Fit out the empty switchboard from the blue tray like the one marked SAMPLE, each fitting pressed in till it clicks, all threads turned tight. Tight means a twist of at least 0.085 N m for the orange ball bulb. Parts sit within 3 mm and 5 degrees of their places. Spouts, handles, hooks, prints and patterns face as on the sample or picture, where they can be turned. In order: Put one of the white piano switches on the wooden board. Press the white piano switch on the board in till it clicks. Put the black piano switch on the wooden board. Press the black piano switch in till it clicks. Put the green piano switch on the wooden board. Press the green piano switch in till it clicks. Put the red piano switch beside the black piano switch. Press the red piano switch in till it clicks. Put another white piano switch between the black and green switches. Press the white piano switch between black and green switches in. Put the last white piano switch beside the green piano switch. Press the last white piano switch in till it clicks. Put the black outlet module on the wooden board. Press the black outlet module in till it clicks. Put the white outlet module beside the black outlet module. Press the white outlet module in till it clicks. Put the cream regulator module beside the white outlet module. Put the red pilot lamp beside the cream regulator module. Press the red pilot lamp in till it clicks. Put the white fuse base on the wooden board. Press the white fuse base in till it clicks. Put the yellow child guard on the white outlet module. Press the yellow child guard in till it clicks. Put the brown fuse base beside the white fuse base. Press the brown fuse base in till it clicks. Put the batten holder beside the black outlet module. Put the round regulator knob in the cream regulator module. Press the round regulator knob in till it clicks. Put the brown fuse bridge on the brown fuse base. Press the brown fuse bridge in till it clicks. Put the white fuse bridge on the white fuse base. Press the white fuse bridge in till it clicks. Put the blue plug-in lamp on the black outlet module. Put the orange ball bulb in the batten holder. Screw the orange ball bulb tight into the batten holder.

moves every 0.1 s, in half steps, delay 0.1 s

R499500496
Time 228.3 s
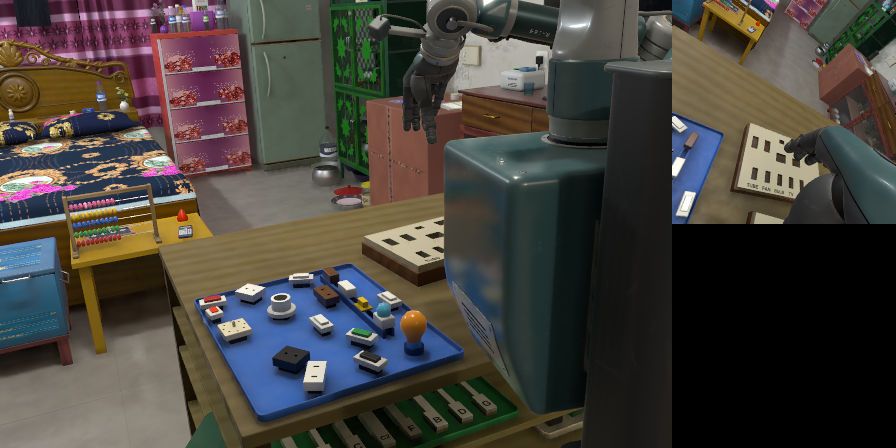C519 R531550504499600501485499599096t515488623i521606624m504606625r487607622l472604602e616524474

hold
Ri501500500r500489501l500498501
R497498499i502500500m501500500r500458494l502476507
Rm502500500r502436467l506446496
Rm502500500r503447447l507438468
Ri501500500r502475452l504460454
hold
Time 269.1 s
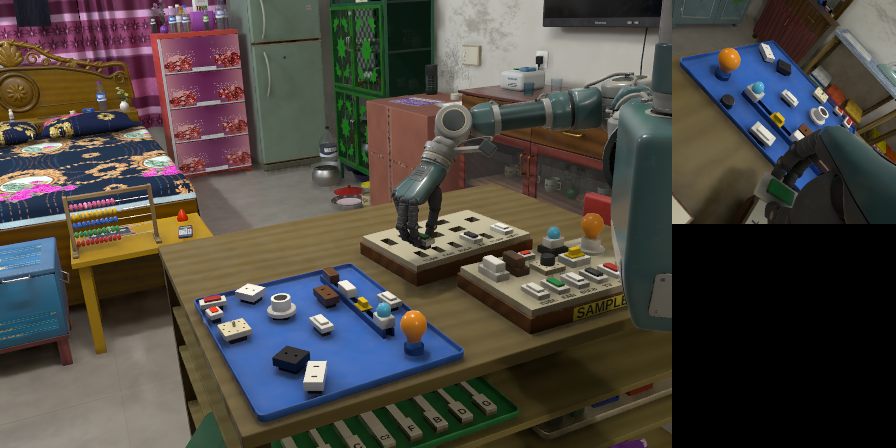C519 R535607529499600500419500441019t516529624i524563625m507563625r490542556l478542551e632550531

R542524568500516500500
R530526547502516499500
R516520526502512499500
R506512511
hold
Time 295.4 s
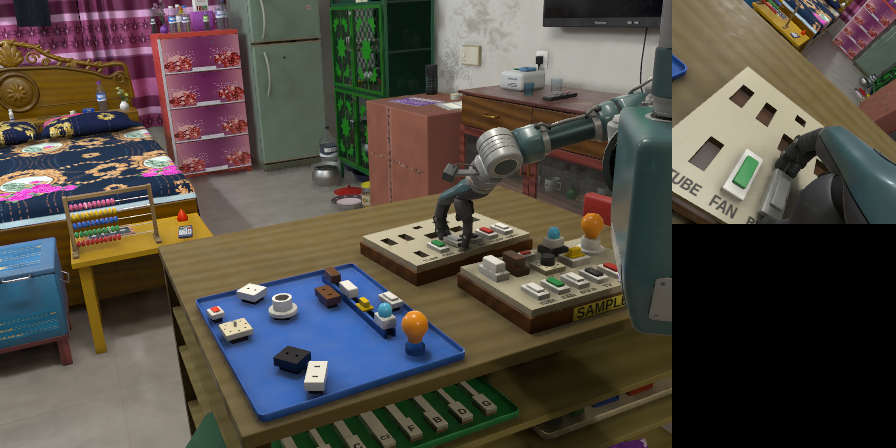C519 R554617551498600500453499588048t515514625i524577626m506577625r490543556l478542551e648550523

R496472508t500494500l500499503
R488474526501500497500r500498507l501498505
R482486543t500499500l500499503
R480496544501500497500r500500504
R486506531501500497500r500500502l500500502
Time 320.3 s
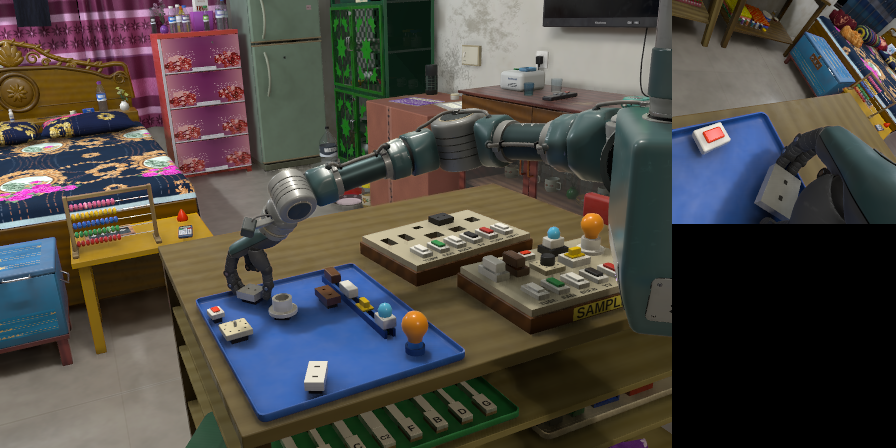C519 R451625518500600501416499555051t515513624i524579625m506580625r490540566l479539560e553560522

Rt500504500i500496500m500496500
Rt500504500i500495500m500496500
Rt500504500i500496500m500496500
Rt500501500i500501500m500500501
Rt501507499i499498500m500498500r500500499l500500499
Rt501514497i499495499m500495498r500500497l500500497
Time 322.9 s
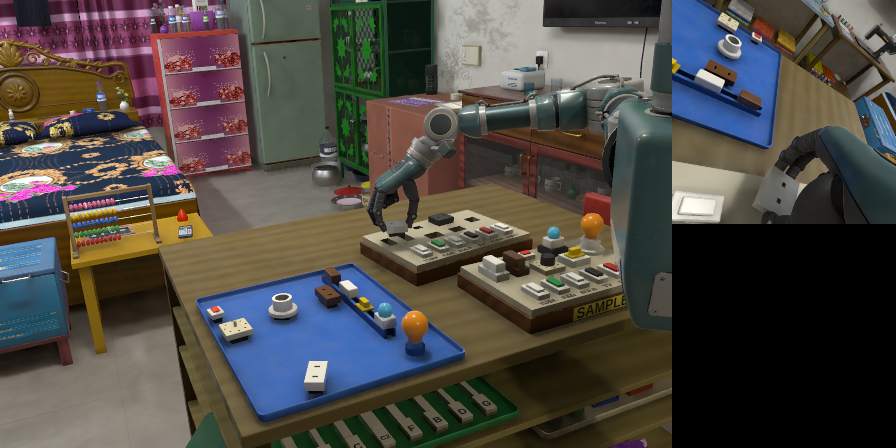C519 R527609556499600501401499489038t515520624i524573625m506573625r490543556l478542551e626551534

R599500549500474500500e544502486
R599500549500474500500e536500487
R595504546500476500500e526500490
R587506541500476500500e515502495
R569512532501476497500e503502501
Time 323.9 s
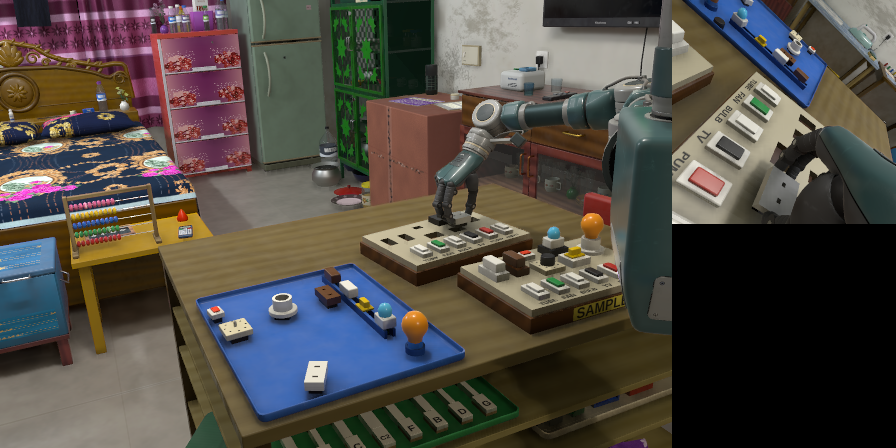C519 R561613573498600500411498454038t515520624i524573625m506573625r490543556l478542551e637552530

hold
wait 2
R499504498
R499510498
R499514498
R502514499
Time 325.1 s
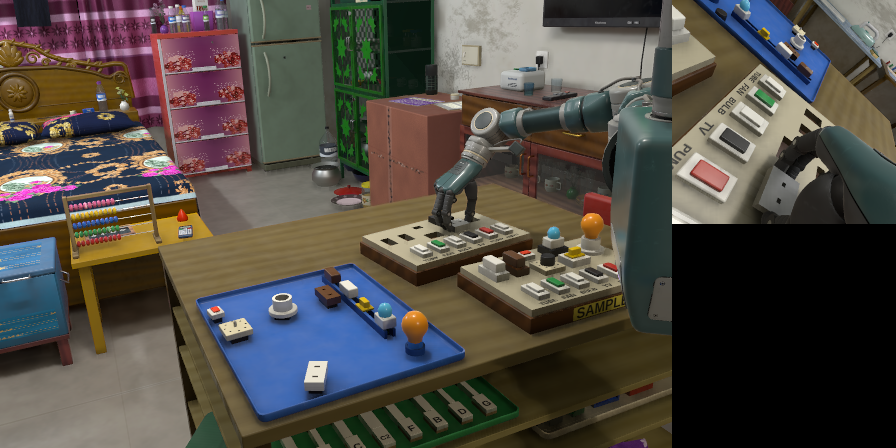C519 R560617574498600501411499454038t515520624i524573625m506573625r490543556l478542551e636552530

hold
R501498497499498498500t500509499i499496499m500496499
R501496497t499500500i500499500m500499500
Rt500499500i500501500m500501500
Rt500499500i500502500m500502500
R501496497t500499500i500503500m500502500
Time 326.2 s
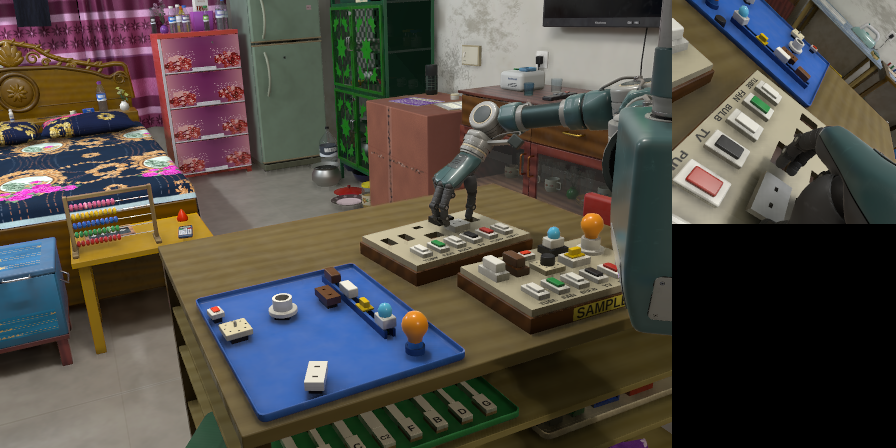C519 R559613573499600500412499453054t515512625i524581625m507581626r490542559l478540554e636552530

R455502480502500499500r500500504l500500502
R469512486r500500502
R487524492r500500502l501500502
R499530496
R504538499r500500502l501500502
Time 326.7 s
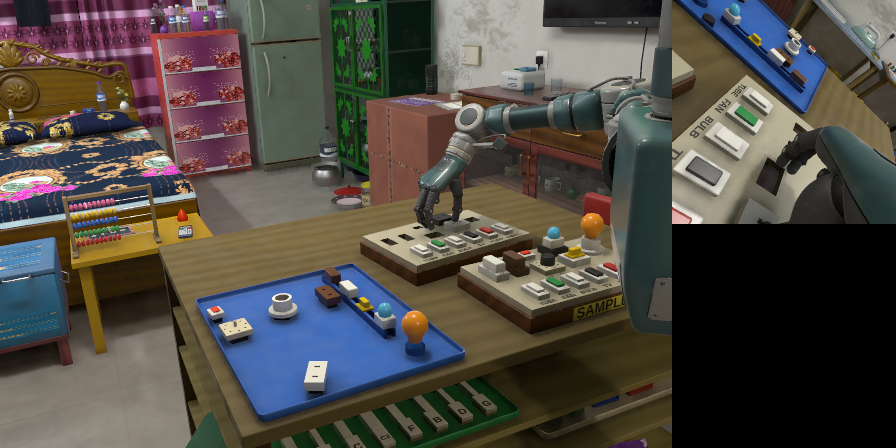C519 R551614571499600502412500453058t515509624i524582625m507582625r490541564l478540557e632552532

R507550502t500503500r500499501
R508550504
Rt500505501l500499501
hold
R506546500t500505502
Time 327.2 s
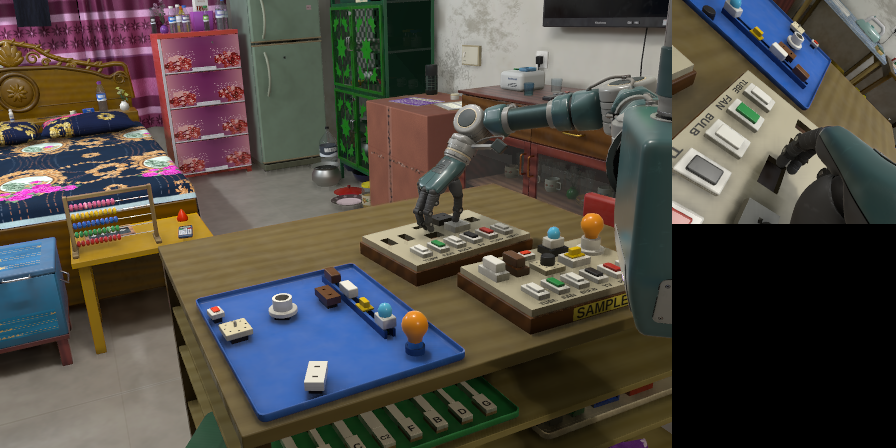C519 R551615571502600504411503454058t516509623i524582625m507582625r490540566l479539559e630552532

Rt499505502
R506522498
R505478496
R491452486t499502501i500502500m500502500
R469444469t499499500
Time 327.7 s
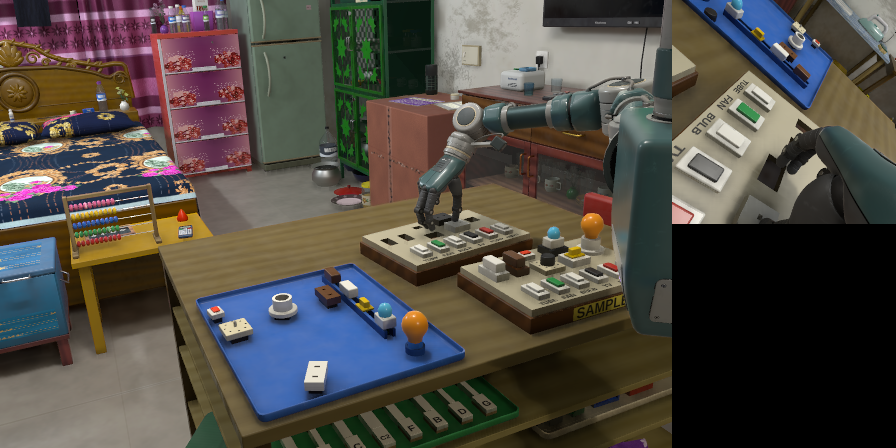C519 R552613571502600502412503453053t515513625i524582625m507582625r490540566l479539560e631552532

R448458444t500496500
R429476432t500496499
R416486426499502503500
R413494425
R413494423
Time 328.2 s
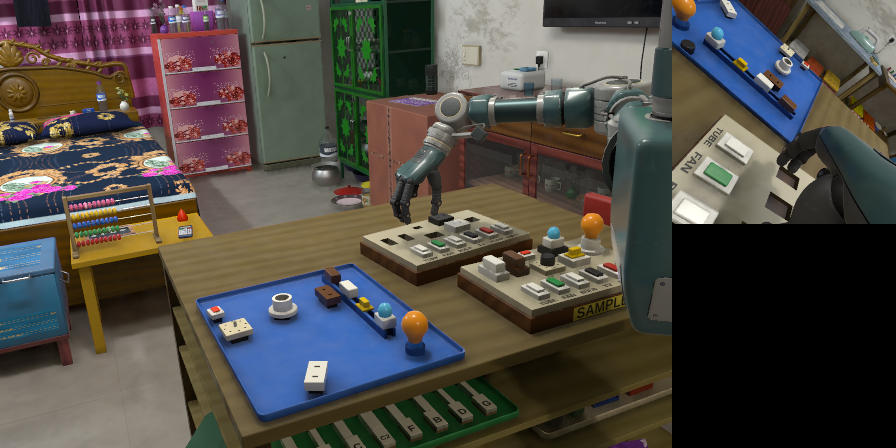C519 R535606557499600501411500454059t515510624i524584625m507584625r490540566l479539560e628552533

R414496421e448498515
R412498421
R413500423
R413502423
R414502423
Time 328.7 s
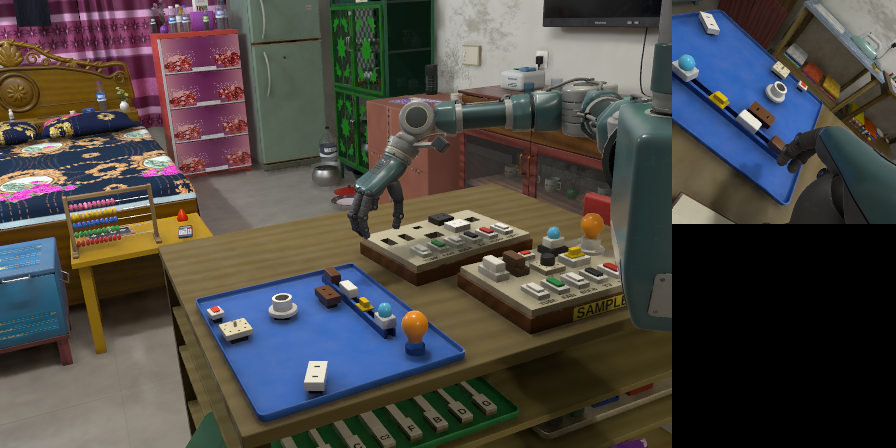C519 R515605540499600501411500454060t515509624i524584625m507584625r490540566l479539560e615552536

R414502423501502502500
R414502423
R413504423
R413506423
R413508423500502500500
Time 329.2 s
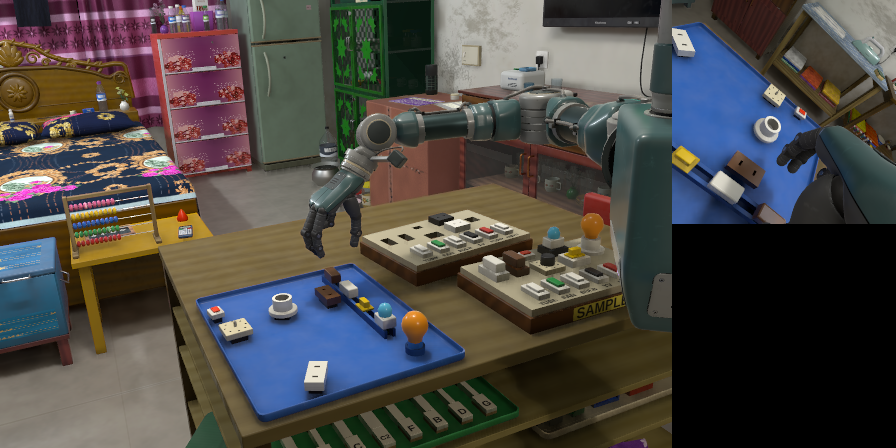C519 R490606520499600501411499455060t515509624i524584625m507584625r490540566l479539560e595555537

R414508423e405466484
R415508424e404462477
R414506427e406478468
R415516424e405504462
R415518424e407506455
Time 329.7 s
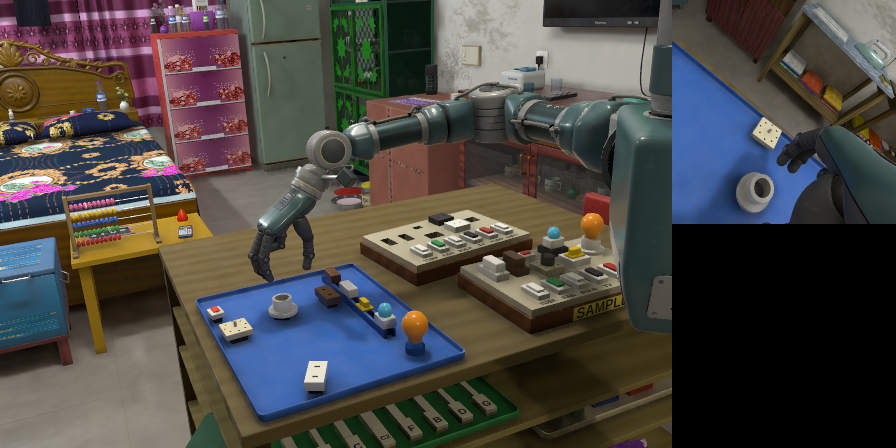C519 R468609501499600501410500455060t515509624i524584625m507584625r490540566l479539560e571551532

R420520427e415508452
R427522433
R440526447501502502500
R461530463
R480524480
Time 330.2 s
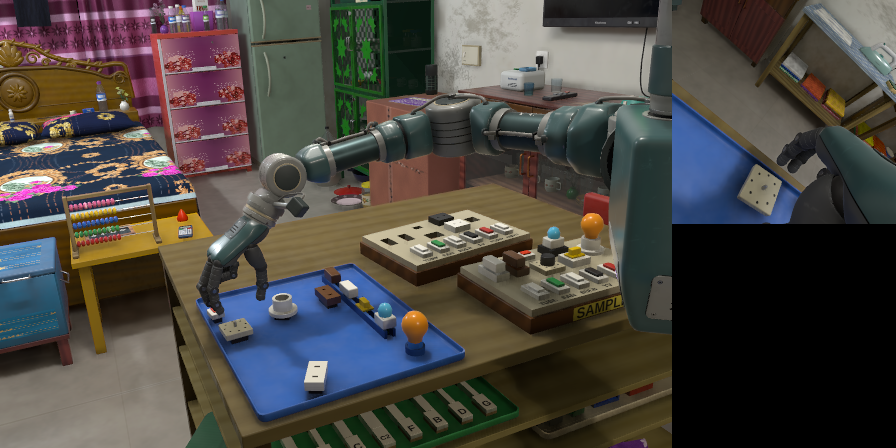C519 R449615485499600501410500456060t515509624i524584625m507584625r490540566l479539560e549553520

R492514490
R499504496
hold
hold
R504518499
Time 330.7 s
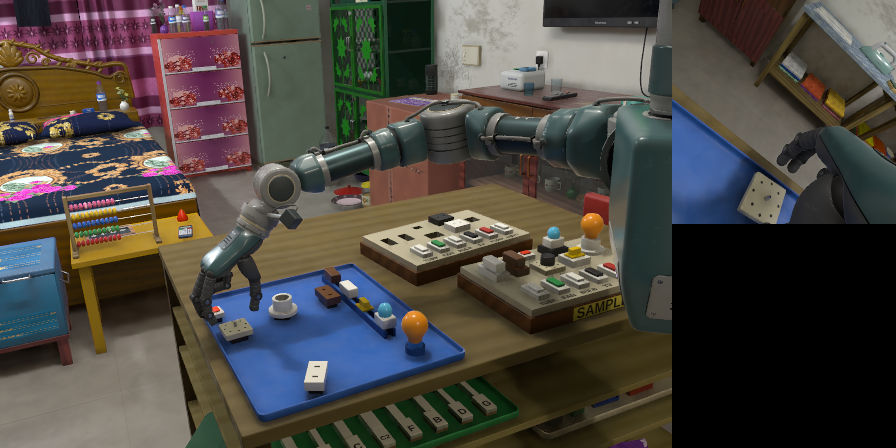C519 R447618484499600501410499456060t515509624i524584625m507584625r490540566l479539560e547555518

R504534499
R504538499
R501524497t500504500i500497500m500497500
R501512497t500506500i500495500m500495500
Rm500495500
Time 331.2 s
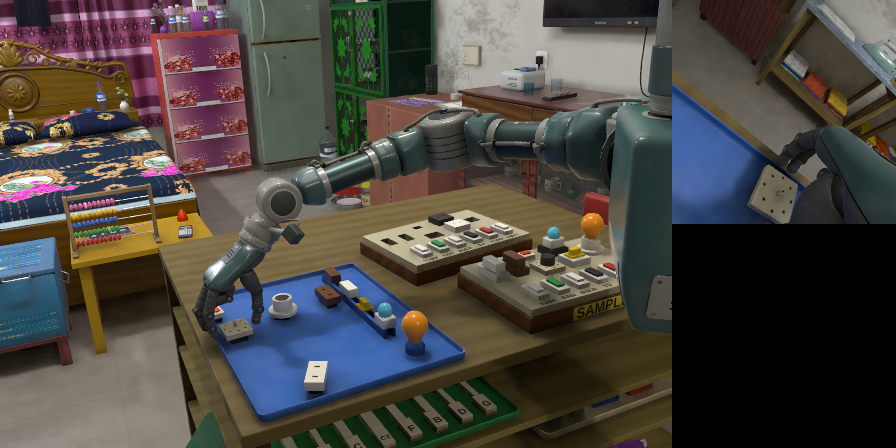C519 R448624484499600501410499456057t515511624i524582625m507583626r490540566l479539560e546559517

Rt500505500i500495500m500495500
R504500499t500504500i500495500m500495500
Rt500504500i500495500m500495500
Rt500504500i500495500m500495500
Rt501500500i500499500m500499500
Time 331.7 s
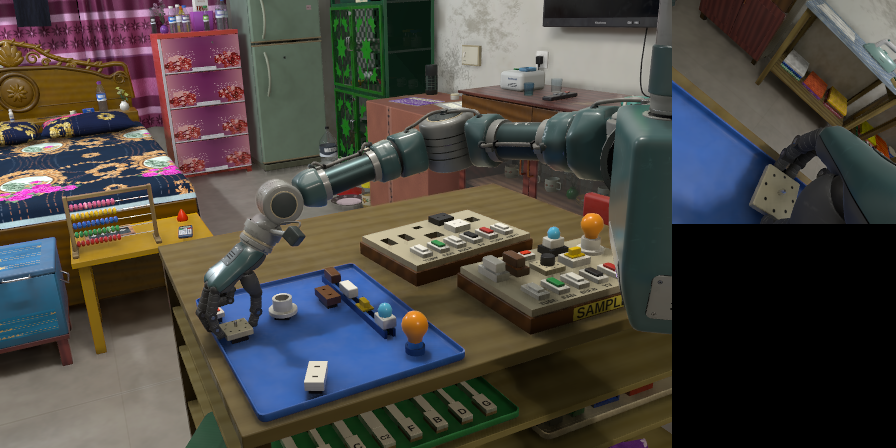C519 R448625484499600501410499456044t515516624i524576625m507576626r490540566l479539560e547559517

Rt501507499i499497499m500497499r500500499l500500499
Rt501514498i499494499m499494498r500500497l501500497
R501490497500504500500t501518497i499492499m499492498
R504474499500508500500i499492499r500500497
R516458509500516500500t501518497i499490499m500491498r500500497l501501497e519466517
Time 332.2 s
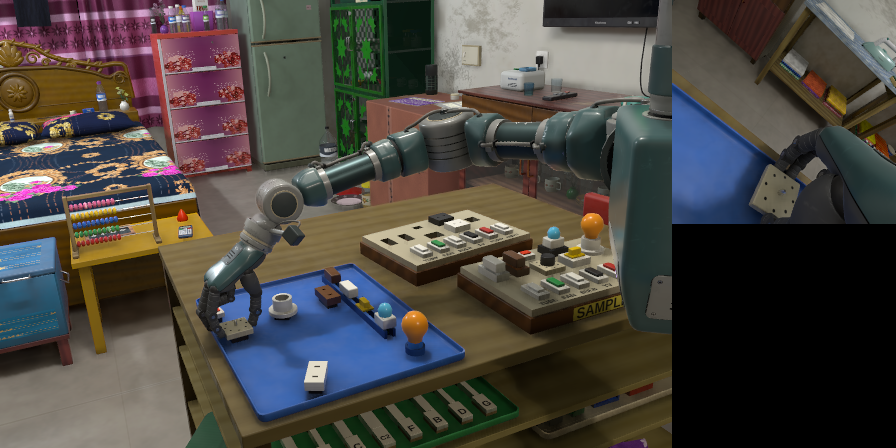C519 R448624484499600501409499458042t515518624i524575625m506575625r490540563l479539557e547559517

R536450528500524500500e534456530
R557450545500530500500r500500497e558456543
R572458557500532500500i499491498r500500497l500500498e575462547
R580466562500534500500e585472548
R581472566500534500500e588480543
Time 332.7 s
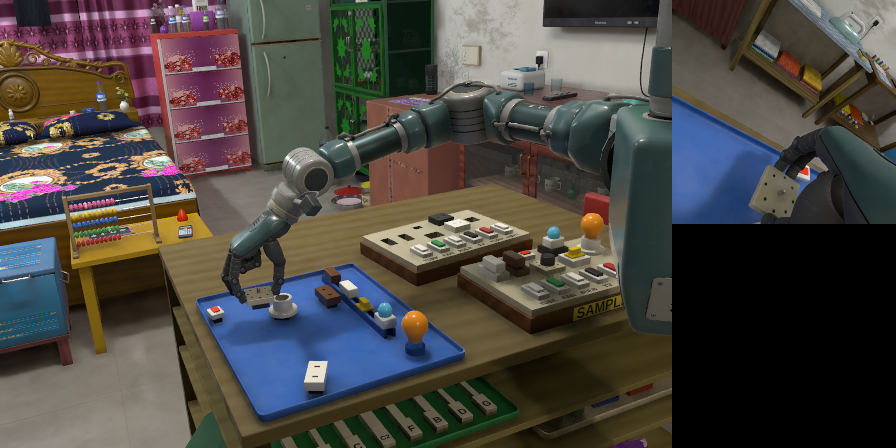C519 R460613494498600501402499479042t515518624i524574626m506574625r491540559l479540554e558549526

R581474566502532499500r500501498l500501498
R583482565501532497500
R583482565499532498500
R584484567500532500500r499501499l500501499
R584486567502532499500
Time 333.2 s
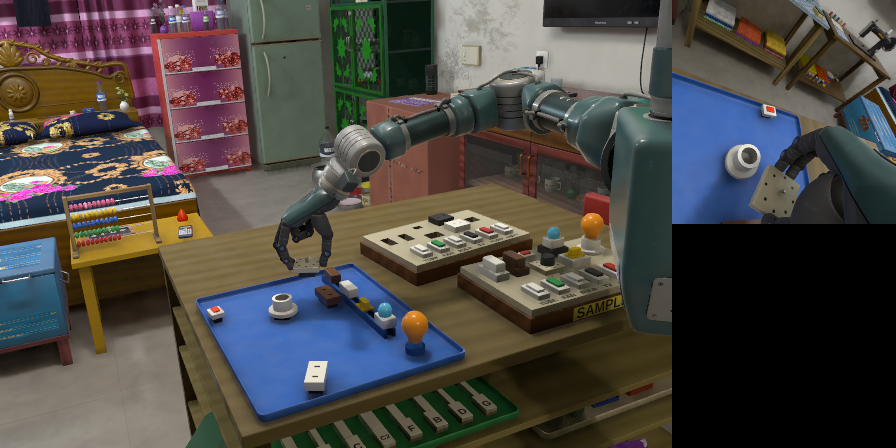C519 R481608511499600501400499508042t515518624i523574625m506574625r491540557l479541551e581546535

R584490567502532499500
R582492568500532500500t500518497r500502499e589504506
R584492567499532498500
R584492567499532498500
R584496567501534497500
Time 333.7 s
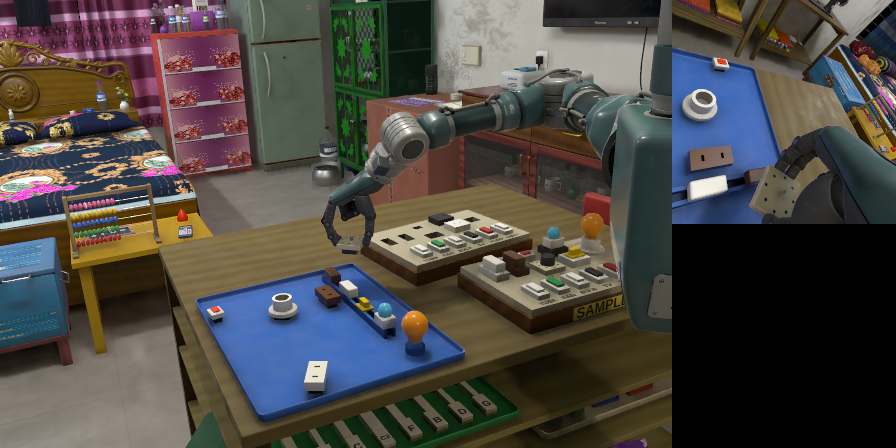C519 R502605529499600501407499536042t514517624i523574625m506574625r490543556l478541551e604547537

R583498570502534499500
R582500568502532499500
R585500569500532500500
R585502569500532500500
R584504567500532500500
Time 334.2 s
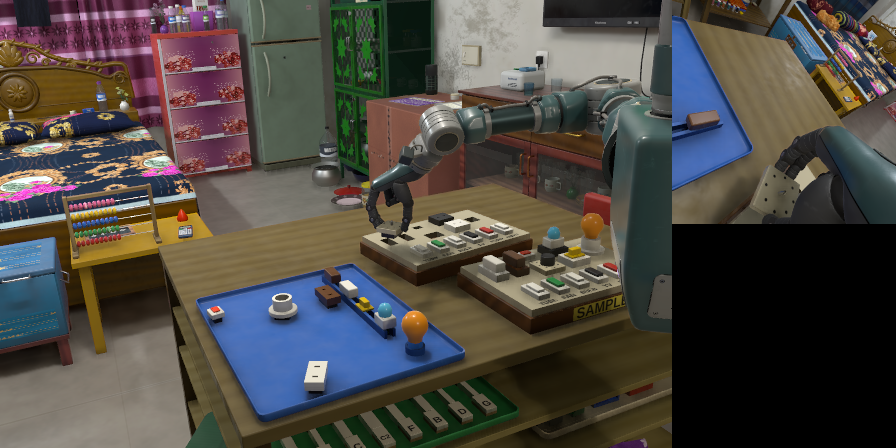C519 R523605547499600501421498561041t514517624i523574625m506574625r490543556l478541551e624552534

R584510567502532499500
R579514565502534499500e551520475
R571516559500534500500t502518497e540516481
R554520544500532500500e525510487
R538526529499532498500
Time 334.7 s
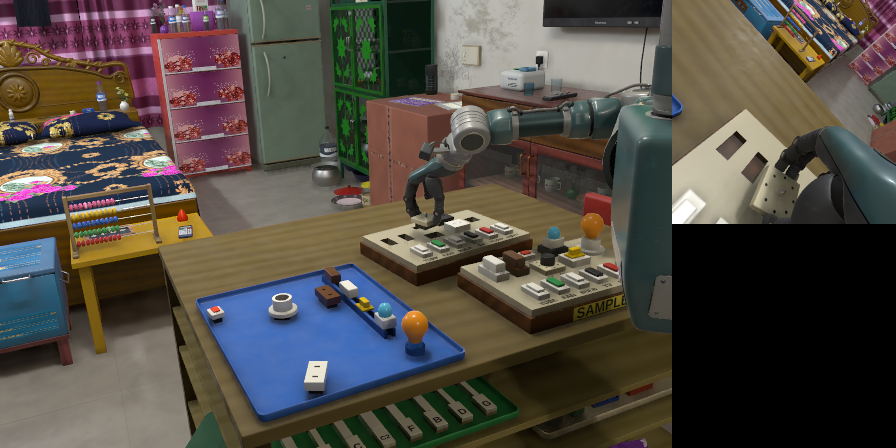C519 R543609564499600501442499581041t514518624i523574625m506574625r490543556l478541551e639556528

R521520516502526499500
R508514505
hold
R501500496500500500500
R501498497
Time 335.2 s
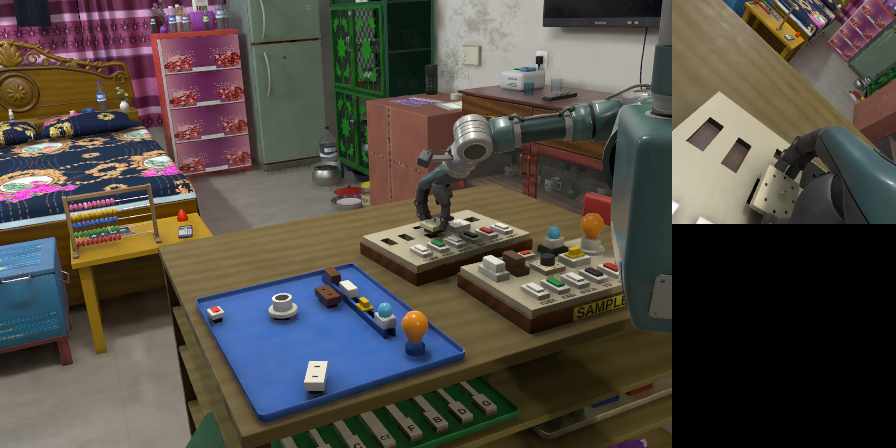C519 R546613567500600502454498589041t514517624i523574625m506574625r490543556l478541551e640556528

hold
hold
R499504498
R497510499500502500500
R497514499
R499514498
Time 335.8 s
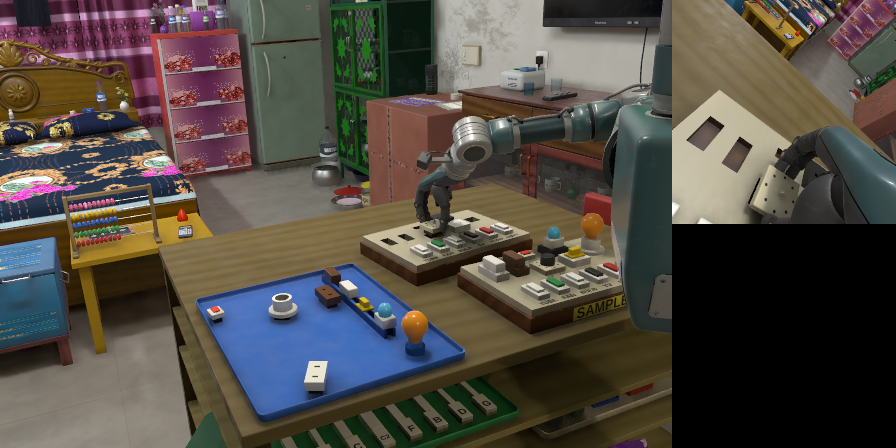C519 R546614567500600501455499589041t514517624i523574625m506574625r490543556l478541551e639555528

R501514497
R501514497
hold
R501502497
hold
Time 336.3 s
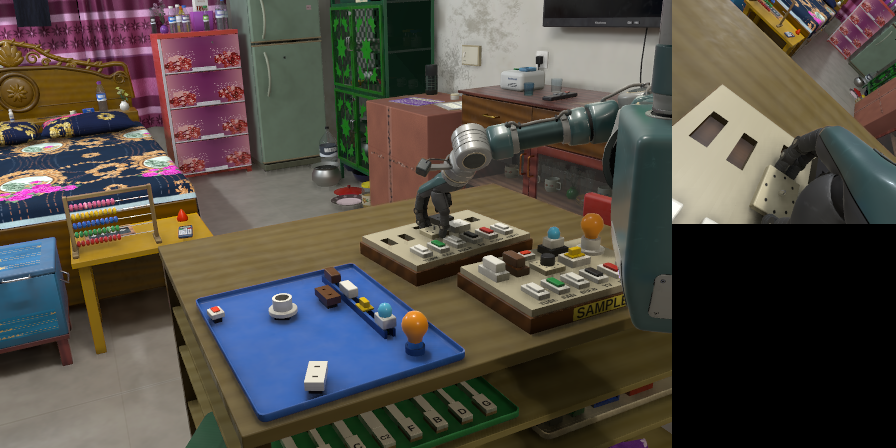C519 R546617567500600501455499589041t514517624i523574625m506574625r490543556l478541551e639555529

hold
R501498497t501509499i500496500m500496499
R501496497t500499500i500499500m500499500
Ri500501500m500501500
R499496498t500498500i500502500m500502500
R499496498t500499500i500503500m500503500
R499492498t500498500i500503500m500503500
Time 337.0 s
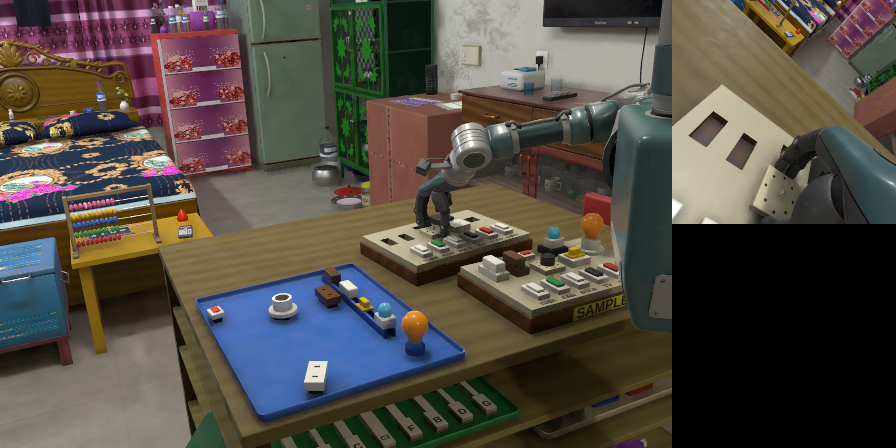C519 R546617567500600501455499589046t514515624i524576626m506576626r490543556l478541551e639555529

R501478497t500493500i500508500m500508500r500500503l500500502
R495464493t501494500r500499503l500499503
R468462477t501496500r500498507l501498506
R438470459500498500500t501505500i500496500m500495500r500498508l501498507
R414480444i500495500m500495500
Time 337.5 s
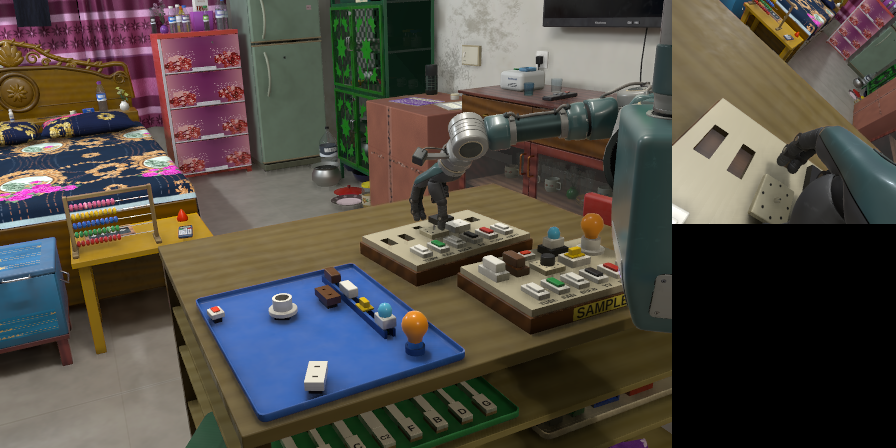C519 R542611565500600501455499589060t515509625i524584626m506584626r490541561l479540555e638555529

R403486439t500506500m500495500
R401492438t500505500i500496500m500496500l500500501
R401494438500498500500t500501500i500499500m500498500
R402496436t500507499i500496499m500495499r500500499l500500499e392478514
R402496436t500501500i500499500m500499500r500500501l500500501e390476508
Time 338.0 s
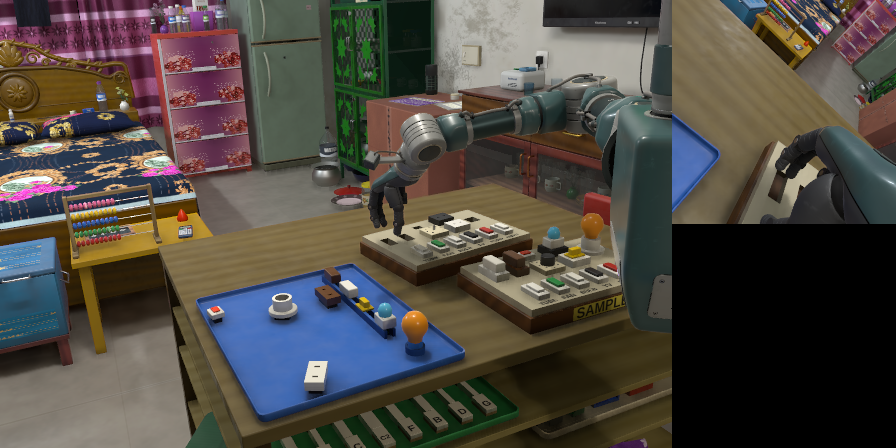C519 R518608550500600501453499588046t515516625i524577626m506577626r490540566l479539559e615550536

R403496437t500507499i500495499m500496499r500500499l500500499
R403498437t500499500i500500501m500501500r500500501l500500501
R403500437
R402502436500498500500i500502500
R402502436e389492470
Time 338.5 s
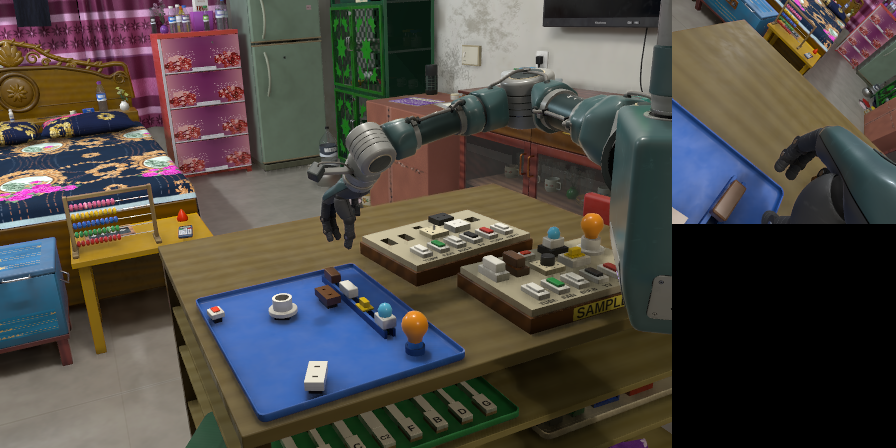C519 R492608535500600501453499588041t515519624i524576626m506575625r490540566l478539560e586546536

R403502437e395490464
R403502437501498502500
R403506437
R403508437
R403510437
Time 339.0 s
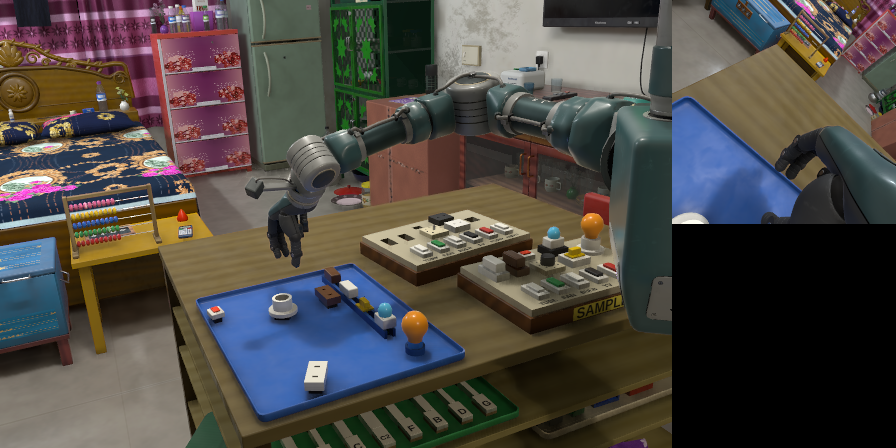C519 R467610519500600501452499588042t515518624i524576625m506576625r490540566l478539560e559545526

R403510437e408512427
R405512439e414512421
R411516443501498502500
R424522449
R444524463
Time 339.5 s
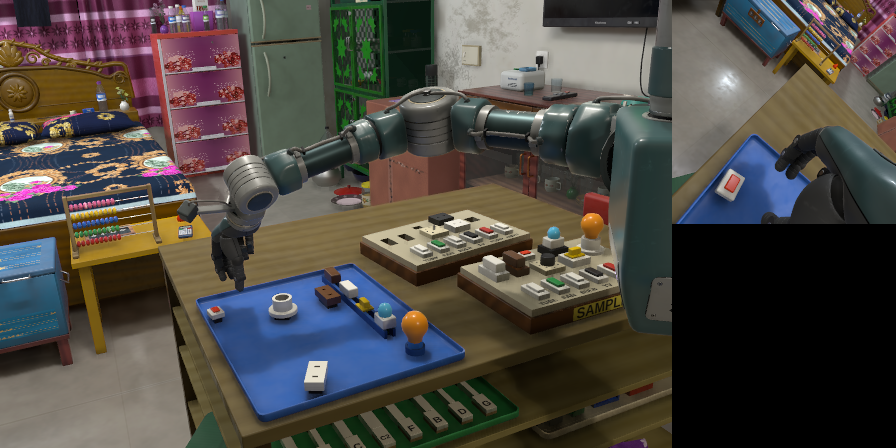C519 R443613504500600501451500587042t515518624i524576625m506576625r490540566l478539560e536549508

R463522475
R483516489
R496508495
hold
hold
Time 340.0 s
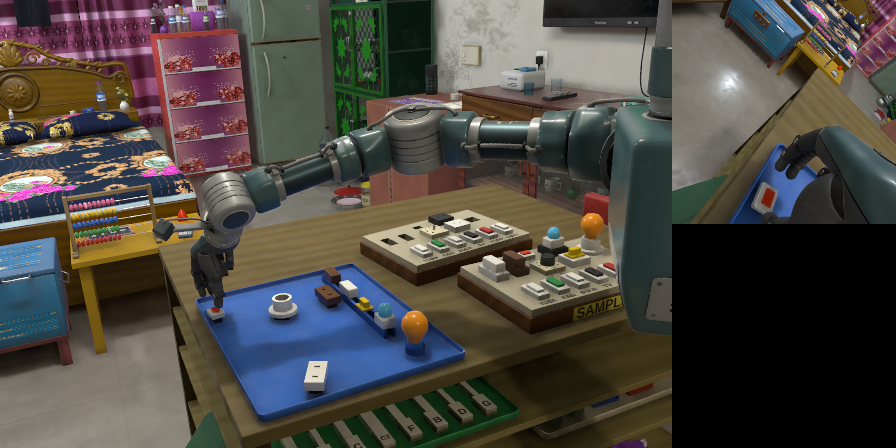C519 R436618500500600501451499587042t515518624i524576625m506576625r490540566l478539560e529553498

hold
R502516499500498500500
R504534501
R504540501500498500500
R504528499t500503500i500498500m500497500
R501512497t500505500i500496500m500495500
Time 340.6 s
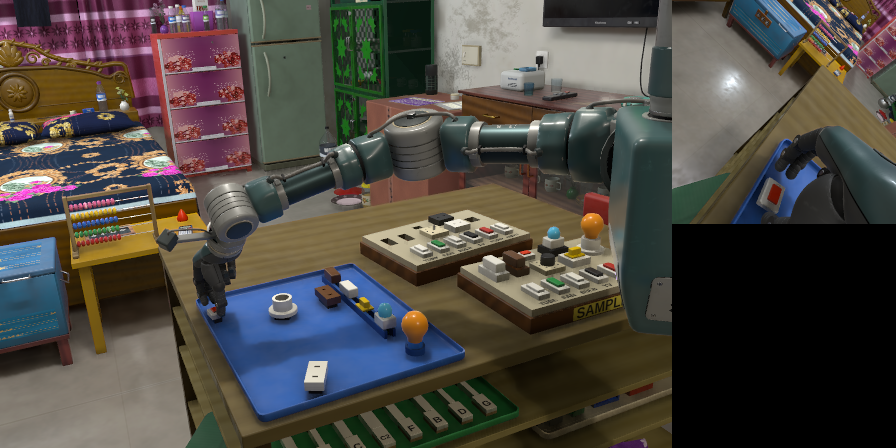C519 R437623501500600500450500587042t515518624i524576625m506576625r490540566l478539560e529556498

Ri500496500
Rt500504500i500496500m500495500
Rt500503500i500496500m500495500
Rt500503500i500496500m500495500
Rt500503500i500496500m500495500
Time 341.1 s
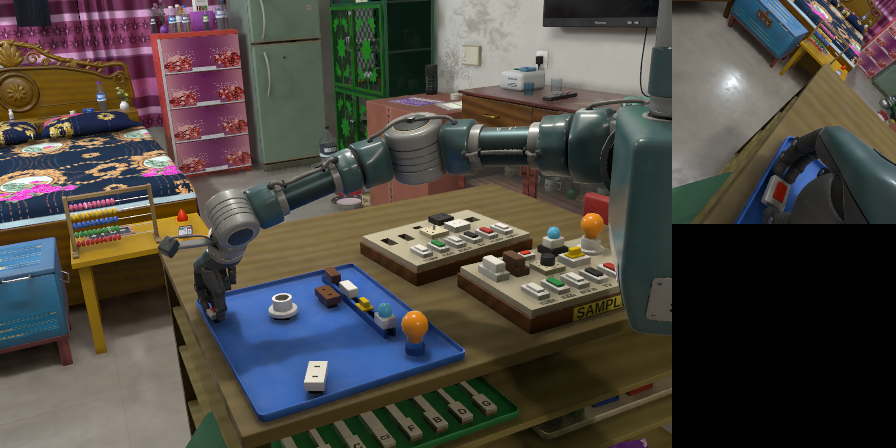C519 R437625501500600501450499586031t515524624i524571625m506569625r490540566l478539560e529557498

Rt500499500i500496500m499500500
Ri500496500m500501500
Rt500501500i500501500m500499500
R504488499500496500500t501510498i500499499m500495498r500500499l500500499
R509472501500492500500t501516497i499496499m500492498r500500497l501500497
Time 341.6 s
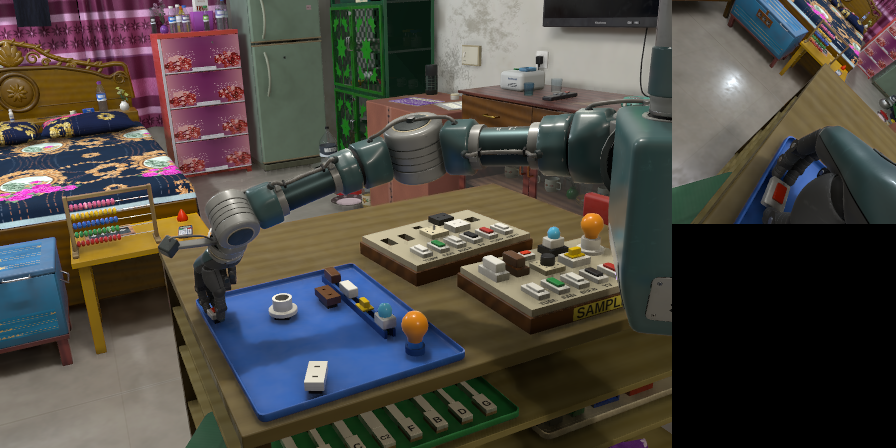C519 R437625501500600501450499586029t515523624i524566625m506567625r490540566l478539560e529557498

R524458515500482500500t501518495i499492498m500491497e528468543
R547456536500474500500r500500497
R570462553500468500500i499491498m499490497r500500497l501501497
R585470563500464500500t501516496
R590474565500464500500r500500497
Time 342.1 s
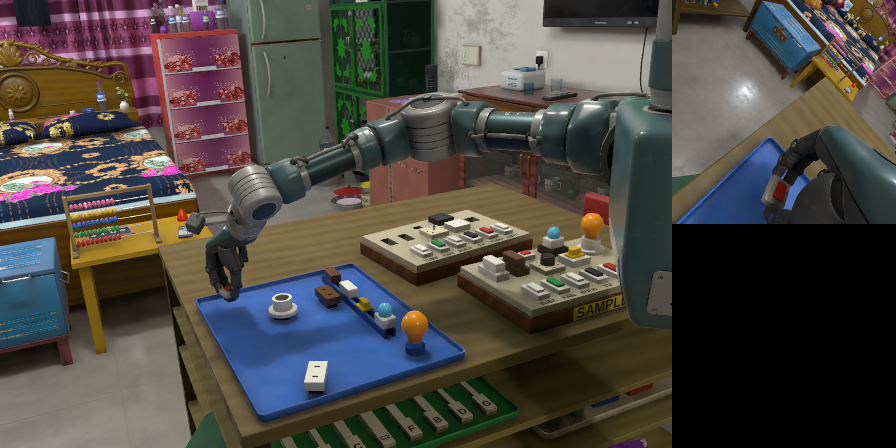C519 R445617507500600501436499577025t516527624i524567625m507566625r490540562l479539556e540551512

R590478567500464500500i499492498r500500497l500500498e613482578
R592482567500464500500
R593484568500464500500r500501497l500500498
R592484571497466499500
R592488571497466499500
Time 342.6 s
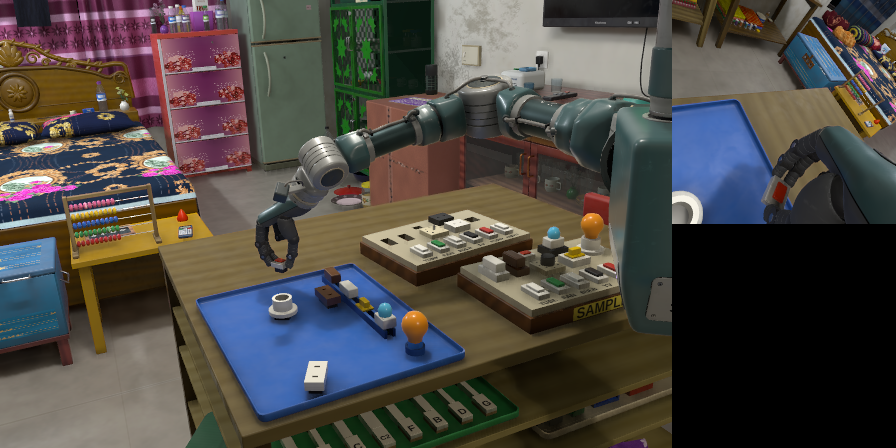C519 R468612525499600501415498553025t515526624i524566625m506565626r491540559l479540553e569547531

R591490569500464500500r499501499l500501499e610504526
R593492568500464500500e604504517
R593492568500464500500e601506510
R594494570500464500500r500501499l500501499e589510504
R594494570502464499500
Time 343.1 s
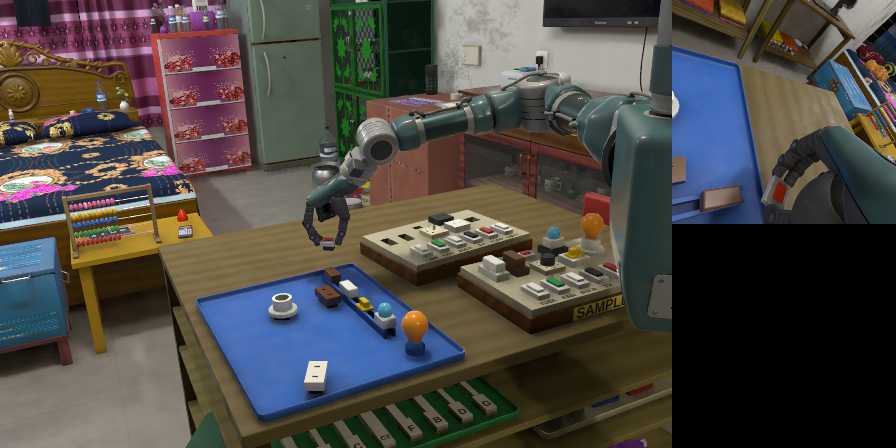C519 R491610543499600500403499525025t515526624i524566625m506565626r490542557l479541552e597548537

R594496570502464499500
R593498568500464500500
R591498569500464500500
R593498568500462500500
R593500568500462500500
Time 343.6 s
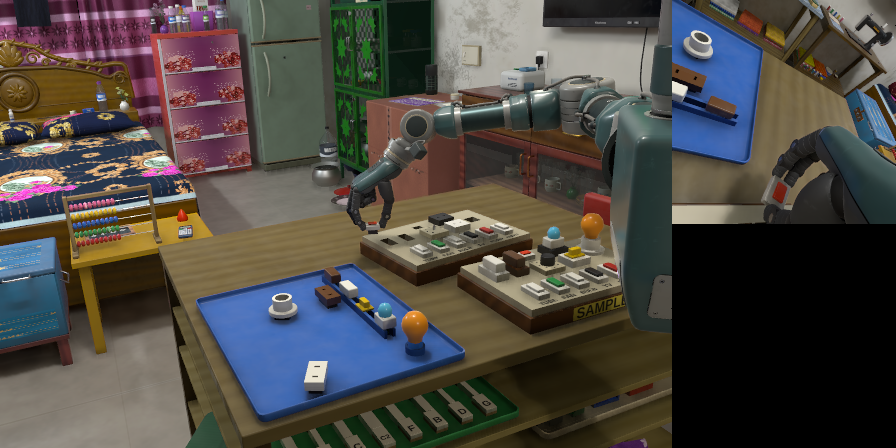C519 R514609561499600501400499495025t515526624i524566625m506565626r490542556l478542551e615551536

R588504566500464500500
R582508562502464499500
R567510550502464499500
R549514535502464499500
R528514519500470500500
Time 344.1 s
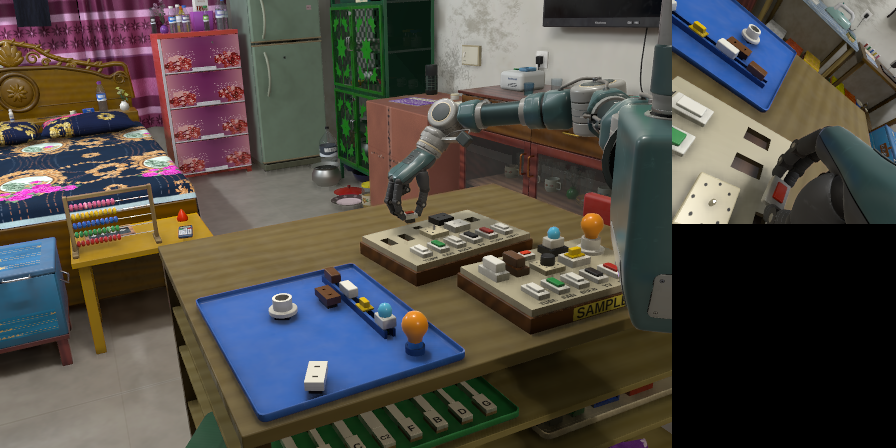C519 R536611577498600500407499464025t515526624i524566625m506565626r490542556l478542551e618552536

R513510506
R504504499
hold
Rt500517495m500491496
hold
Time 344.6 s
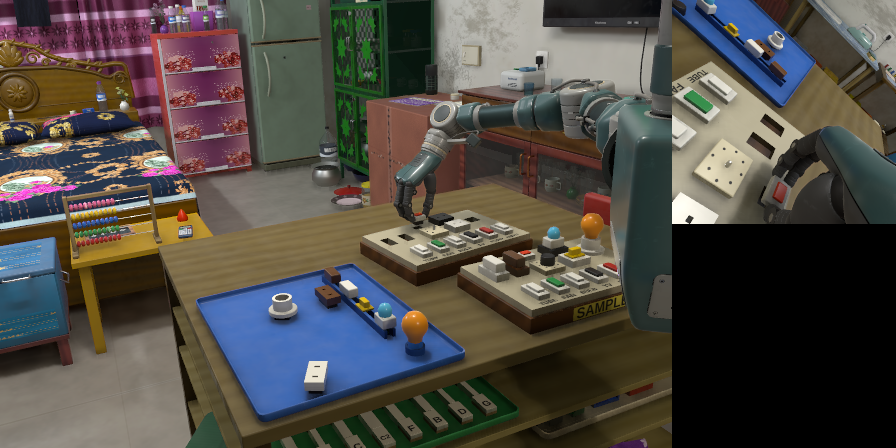C519 R539613580498600500412498452025t515526624i524566625m506565626r490542556l478542551e615553536

hold
R501504497502498499500
R499508498
R499512498501498497500
R501512496
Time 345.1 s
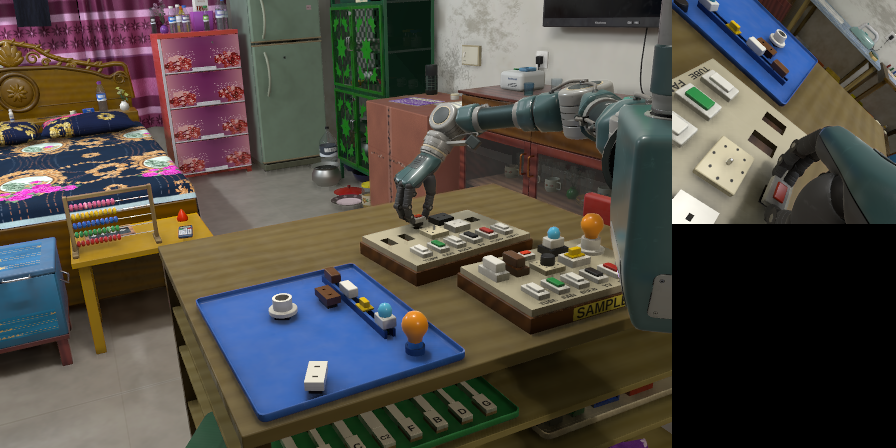C519 R539615580499600501413499451025t515526624i524566625m506565625r490542556l478542551e614553536

R502514495
R503514497
hold
R501502497
hold
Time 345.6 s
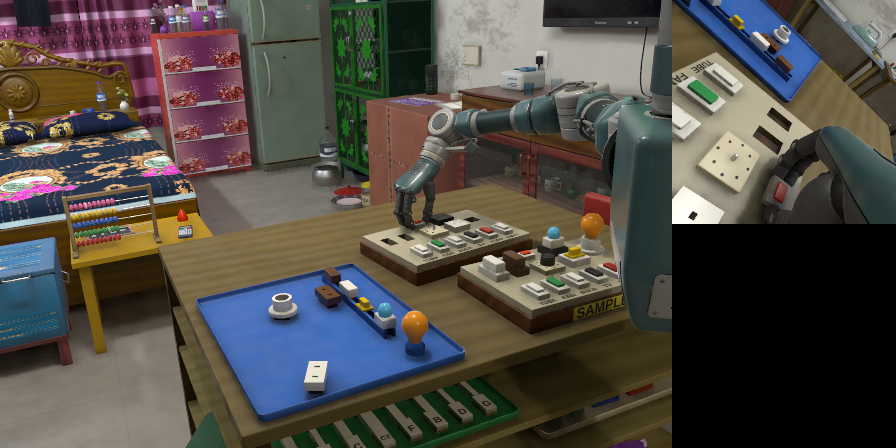C519 R539618580500600501413500451025t515526624i524566625m506565625r490542556l478542551e613553537

hold
R501498497t500508498i499496499m500495498
R501496497t501500500i500499500m500499500
Rt500499500i500501500m500501500
R501496497t500499500i500502500m500502500
R501496497t500499500i500503500m500502500
R501492497t500498500i500503500m500503500
R499484496t500493500i500507500m500508500r500500503l500499503
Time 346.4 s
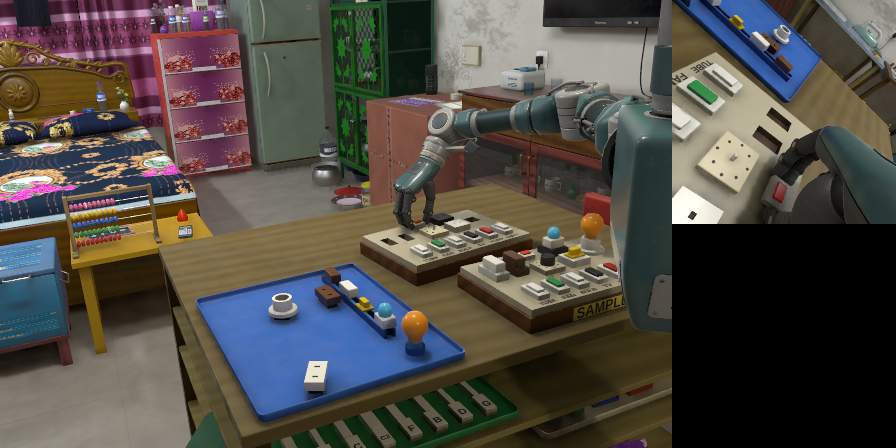C519 R539618580500600501413500451029t515524624i524568625m506568626r490542556l478542551e613553537

R494476494t500494500r500499504
R480478486t500496500r500497504l501498506
R465484481r500499505
R465494481l500500503e478494504
R474502486r500500504l500500502
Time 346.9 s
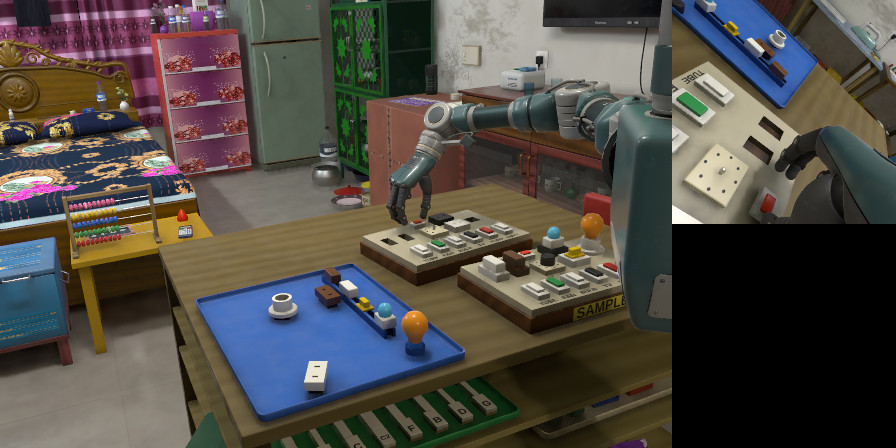C519 R535614579500600501413500451042t515518624i524575625m506576626r490540561l479540556e612553537

R489516493r500500502l500500502
R499530498r500500502l501499502
R504540499r500500502
R506550500
R507552502t500502501
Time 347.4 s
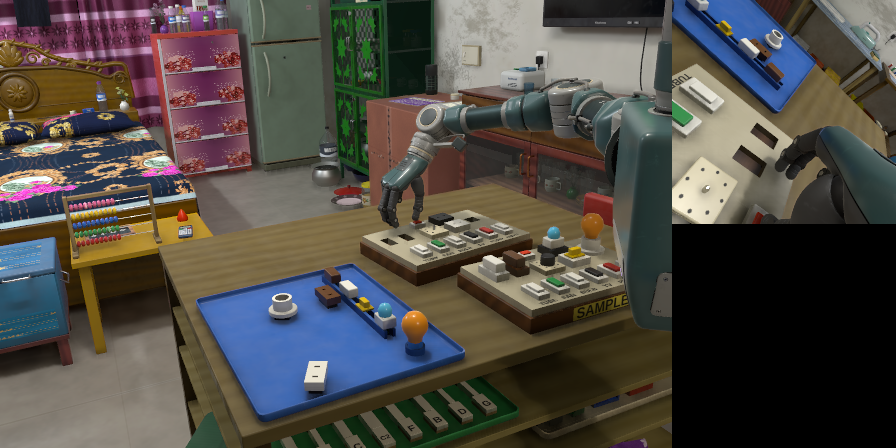C519 R531614577499600502413500451044t515516624i524575625m506576626r490540565l479539559e609552537

hold
Rt500502502
hold
hold
R506502498
